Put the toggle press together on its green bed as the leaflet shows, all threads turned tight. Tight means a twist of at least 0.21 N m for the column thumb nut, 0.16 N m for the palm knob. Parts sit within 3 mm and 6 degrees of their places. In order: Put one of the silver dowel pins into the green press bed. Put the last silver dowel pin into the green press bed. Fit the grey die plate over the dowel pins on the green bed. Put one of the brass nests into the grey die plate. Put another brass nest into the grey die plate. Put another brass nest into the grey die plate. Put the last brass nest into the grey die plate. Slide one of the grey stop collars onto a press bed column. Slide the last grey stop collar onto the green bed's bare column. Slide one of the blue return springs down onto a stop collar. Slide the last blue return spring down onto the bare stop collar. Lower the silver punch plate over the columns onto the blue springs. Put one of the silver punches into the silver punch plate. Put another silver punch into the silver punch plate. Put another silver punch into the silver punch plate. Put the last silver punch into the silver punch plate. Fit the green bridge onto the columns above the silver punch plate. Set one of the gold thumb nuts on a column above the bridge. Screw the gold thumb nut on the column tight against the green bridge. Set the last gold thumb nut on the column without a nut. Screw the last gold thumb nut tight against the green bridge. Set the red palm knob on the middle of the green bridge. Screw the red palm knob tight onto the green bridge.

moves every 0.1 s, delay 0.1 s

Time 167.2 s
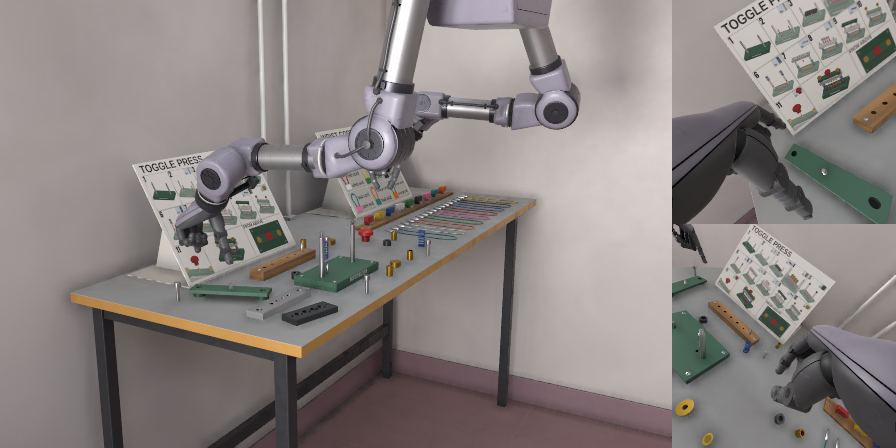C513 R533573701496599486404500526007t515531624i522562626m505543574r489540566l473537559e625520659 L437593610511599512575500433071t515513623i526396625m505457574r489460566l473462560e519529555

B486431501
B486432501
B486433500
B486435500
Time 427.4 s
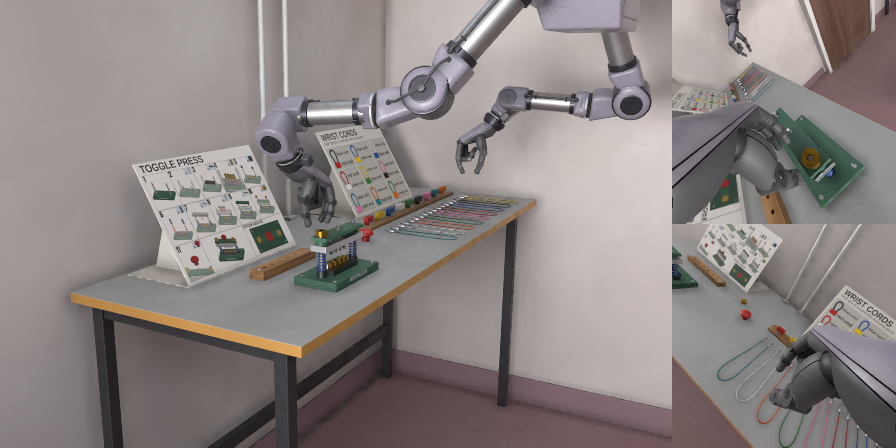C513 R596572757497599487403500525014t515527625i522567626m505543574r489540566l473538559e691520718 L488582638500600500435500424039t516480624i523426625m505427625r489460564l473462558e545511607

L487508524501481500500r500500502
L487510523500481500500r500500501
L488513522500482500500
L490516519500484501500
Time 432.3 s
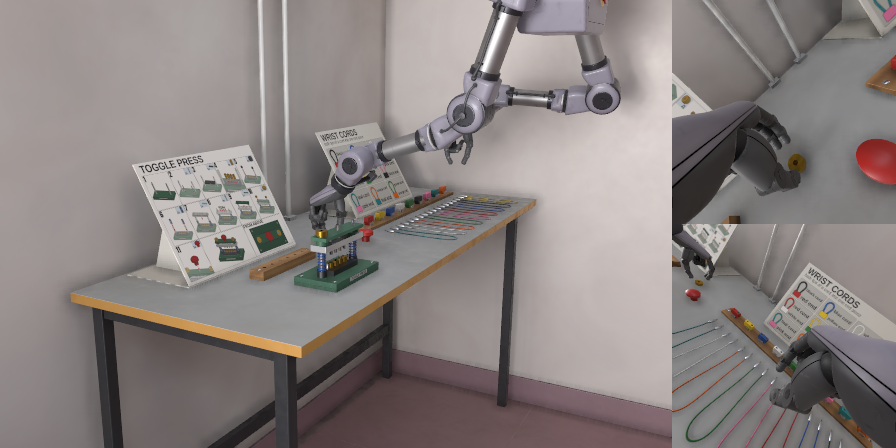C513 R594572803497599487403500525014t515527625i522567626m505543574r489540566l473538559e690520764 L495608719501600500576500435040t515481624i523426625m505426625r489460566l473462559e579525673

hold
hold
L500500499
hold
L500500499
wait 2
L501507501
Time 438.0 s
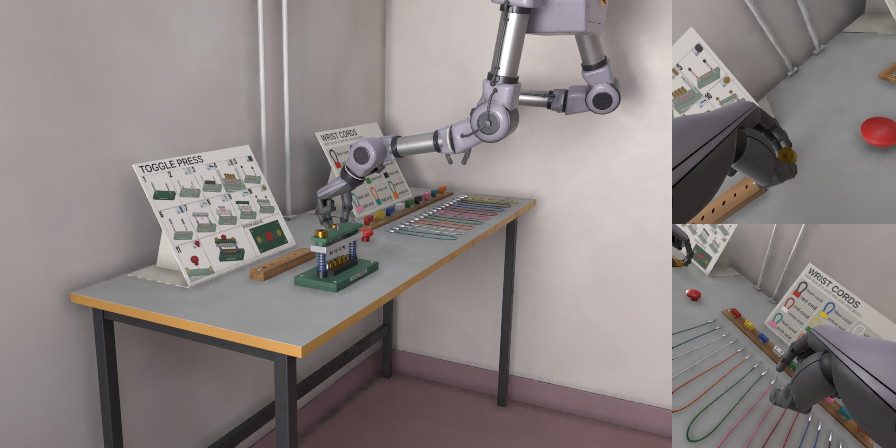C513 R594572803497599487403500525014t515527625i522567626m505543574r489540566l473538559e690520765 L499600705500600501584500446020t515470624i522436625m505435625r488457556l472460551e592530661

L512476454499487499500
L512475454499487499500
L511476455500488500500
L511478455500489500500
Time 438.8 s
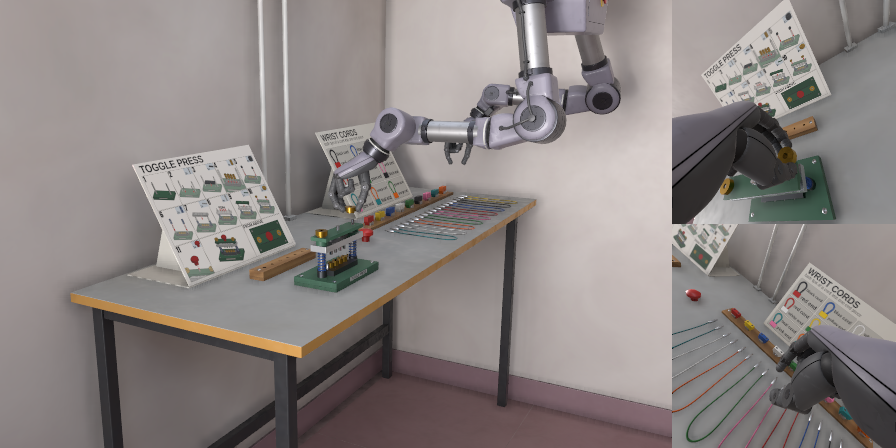C513 R594572803497599486403500525014t515527625i522567626m505543574r489540566l473538559e690520765 L509580665500600501598500479020t515470624i522436625m505435625r488457556l472460551e607526627

L501507494499499500500
L500507500
L500504501
hold
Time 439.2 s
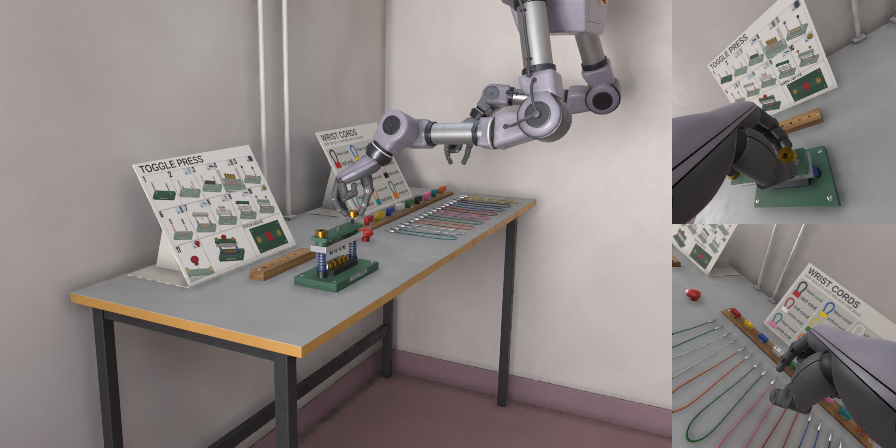C513 R594572804497599487403500525014t515527625i522567626m505543574r489540566l473538559e690520764 L510582661500600500598500482020t515470624i522436625m505435625r488457556l472460551e608525623

hold
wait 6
L500501500
L500502500
L499502500
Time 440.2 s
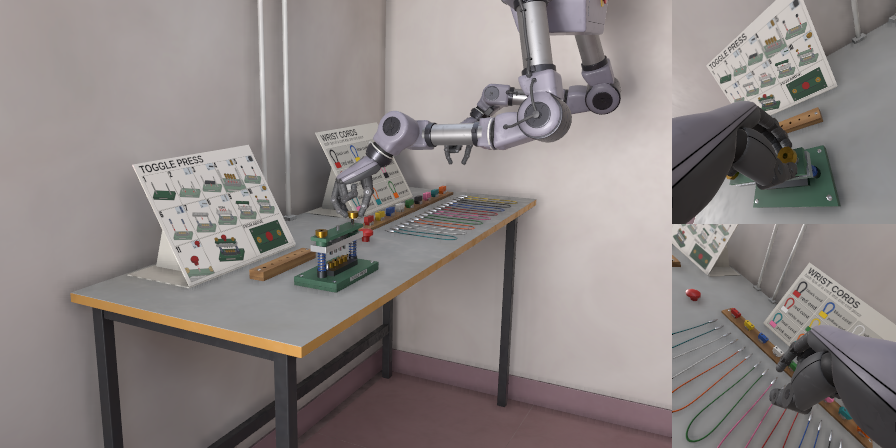C513 R594572803497599487403500525014t515527625i522567626m505543574r489540566l473538559e690520764 L510583661500600500598500482020t515470624i522436625m505435625r488457556l472460551e608525624

L499502500
L499504500
L500505500
L500504500
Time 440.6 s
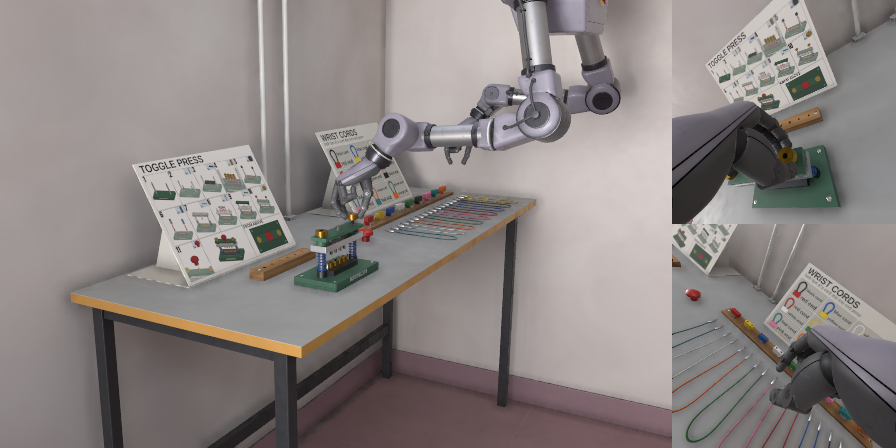C513 R594572803497599487403500525014t515527625i522567626m505543574r489540566l473538559e690520764 L509584661500600500598500482020t515470624i522436625m505435625r488457556l472460551e608525624

L500503500
L500502500
hold
hold
L501501500500509500500
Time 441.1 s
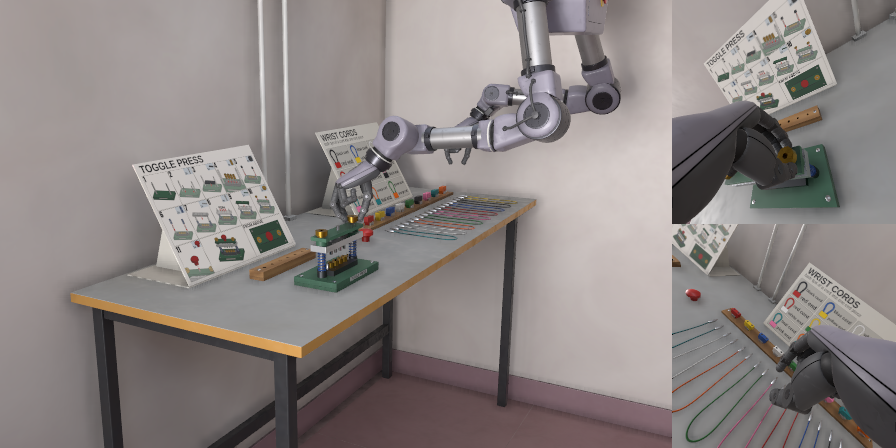C513 R594572803497599487403500525014t515527625i522567626m505543574r489540566l473538559e690520764 L509585661500600500598500482020t515470624i522436625m505436625r488457556l472460551e608525625

L501501500500521500500
L500501499500535500500
L500501499501545499500
L500501498501550499500
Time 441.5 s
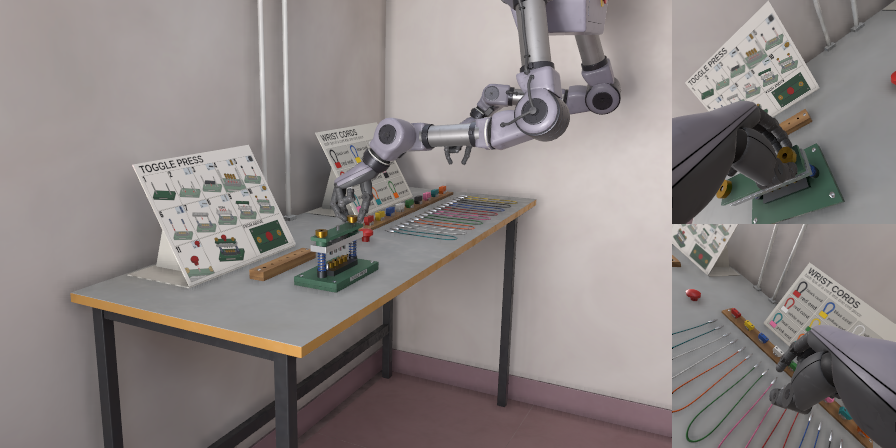C513 R594572803497599487403500525014t515527625i522567626m505543574r489540566l473538559e690520764 L510585661500600500589500454019t515470624i522436625m505436625r488457556l472460551e604523617

L500501498500551500500
L500501499500552500500
L500501499501551499500
L499500499501552499500
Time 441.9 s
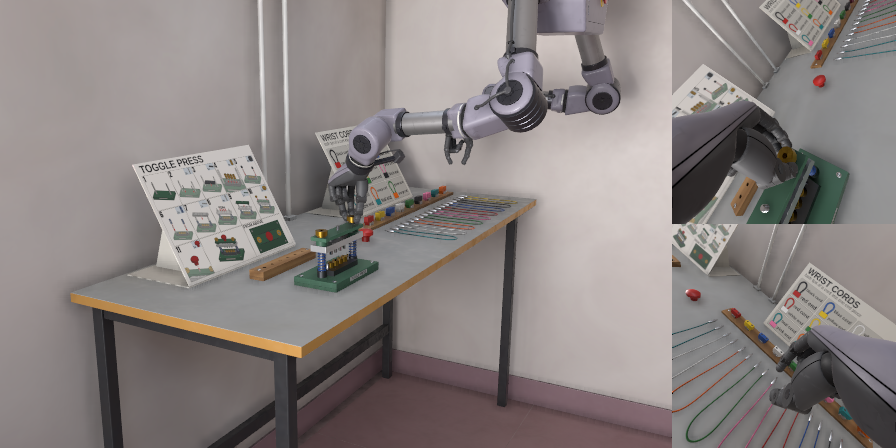C513 R594572803497599487403500525014t515527625i522567626m505543574r489540566l473538559e690520764 L510585660499600499535499406019t516470624i522436625m505436625r488457556l472460551e587516605

L499500499500552499500
L499500499500552499500
L499500499500553499500
L498501500499551499500
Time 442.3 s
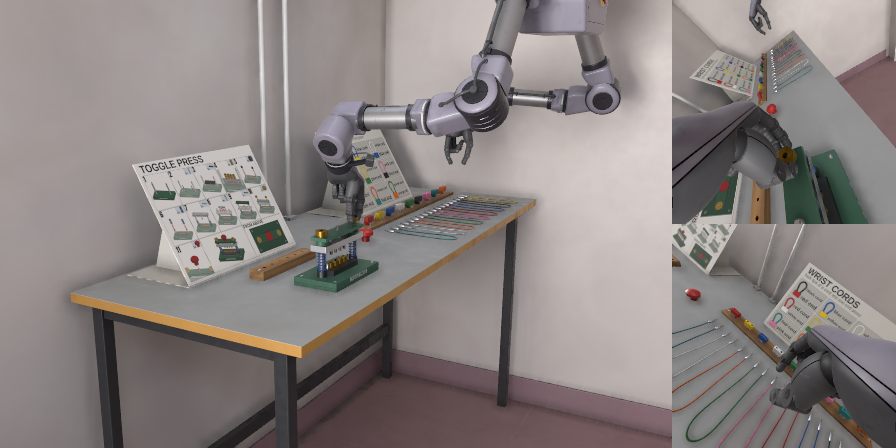C513 R594572803497599487403500525014t515527625i522567626m505543574r489540566l473538559e690520764 L509585660499600500461500408019t516470624i522436625m505436625r488457556l472460551e571517614

L498500500499549499500
L499500501499530499500
L499500501499512499500
L500500500t499486496
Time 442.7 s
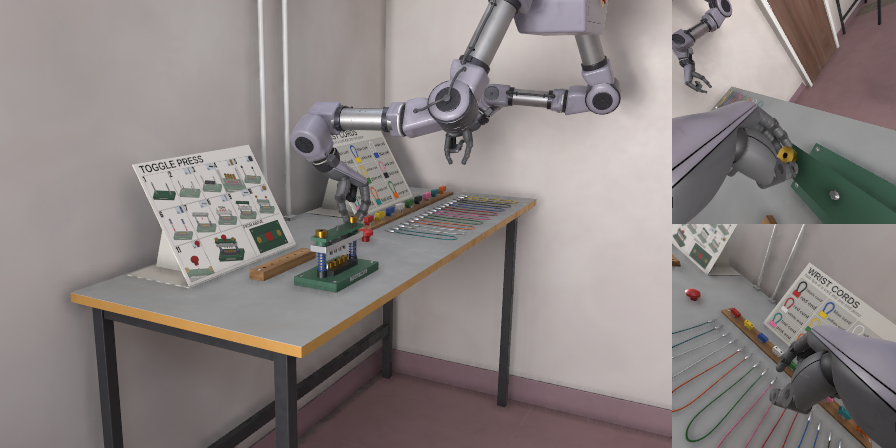C513 R594572804497599487403500525014t515527625i522567626m505543574r489540566l473538559e690520764 L509585660500600501414500449019t516470624i522435625m505436625r488457556l472460551e561520632

hold
Lt499489497i500506499m500506498
L501500501500498500500t500496499i500502499m500502499
L501500502500495500500t501500500i500499500m500499500
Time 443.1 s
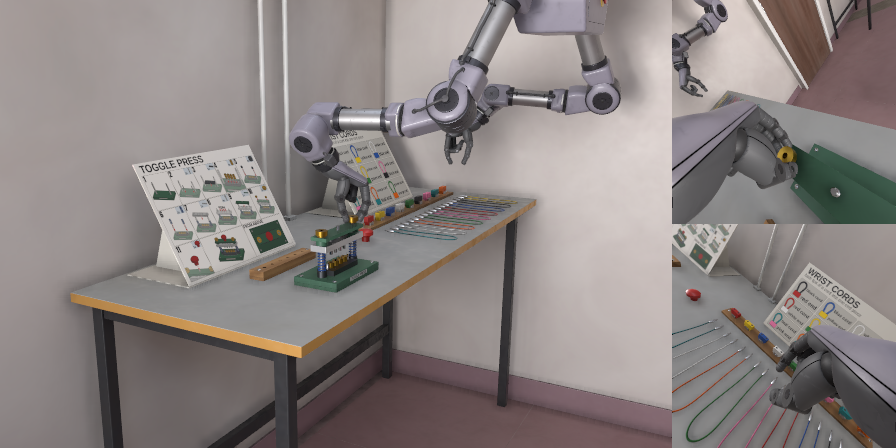C513 R594572803497599487403500525014t515527625i522567626m505543574r489540566l473538559e690520764 L509585660501600500413501451019t516470624i522436625m505435625r488457556l472460551e561520633

L501500502500488500500t501500500
L501500501500478500500t500500499i500499500m500499500
L501500500500463501500i500499500m500499500
L501500500500449501500t500501500i500497500m500497500
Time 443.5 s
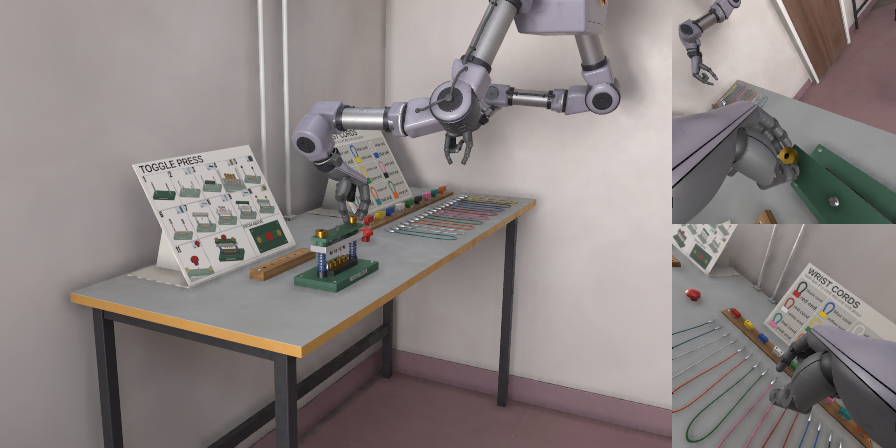C513 R594572803497599487403500525014t515527625i522567626m505543574r489540566l473538559e690520764 L509585661500600500423500436024t516473625i522434625m505434625r488457556l472460551e563520628

L501500500501443500500t500505500i501494500m500494500r500501503l500501502
L501500500501442500500t500506500r500502506l500501504
L500500500501443500500r500502508l500501504
L500500500501442501500t499501500l500501505
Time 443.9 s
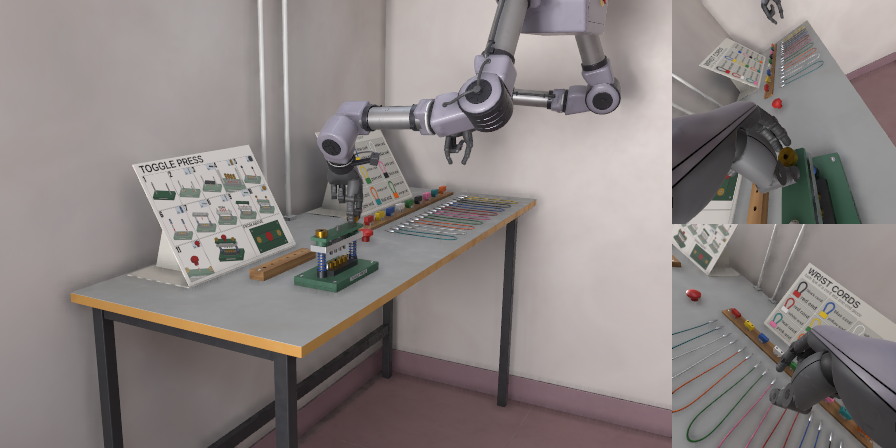C513 R594572803497599486403500525014t515527625i522567626m505543574r489540566l473538559e690520765 L509585661501600499491499400033t516477624i523429625m505429625r488459559l473461553e576516609

L500500500501442501500r500500504l500501504
L500500501500442502500r500500502l500501503
L499500501500442502500
L499500501500442502500r500500501l500500501
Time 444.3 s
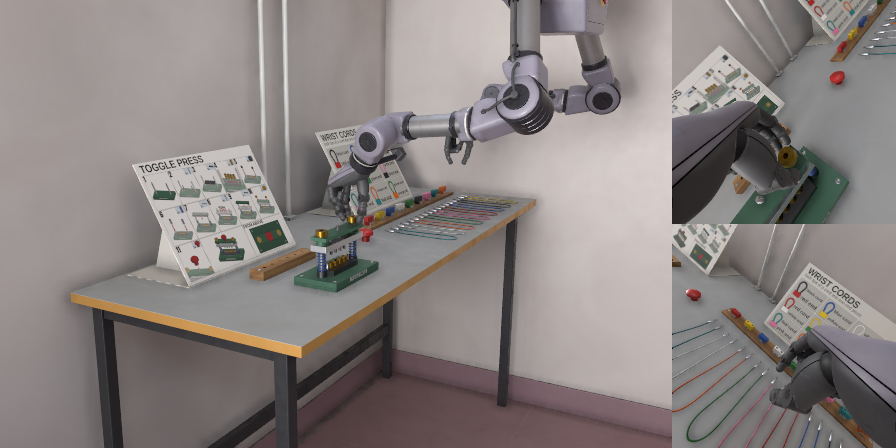C513 R594572803497599487403500525014t515527625i522567626m505543574r489540566l473538559e690520764 L509585660502600500569499427035t515478624i523428625m505428625r489460565l473462558e595519609

L500500500499443501500
L500500500498441500500
L499500500498442501500
L499500500498443501500
